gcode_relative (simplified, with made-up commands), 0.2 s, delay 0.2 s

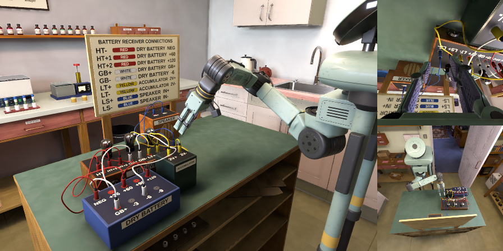R 598 292 171, 51 12 -85, -21 98 1, 40. Base. Camera -23 864 482, 68 -65 -35, -69 -73 1

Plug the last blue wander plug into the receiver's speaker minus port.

G91 G1 X-8.4 Y-2.3 Z21.5 A0.8 B-2.5 C-0.5 S39.7
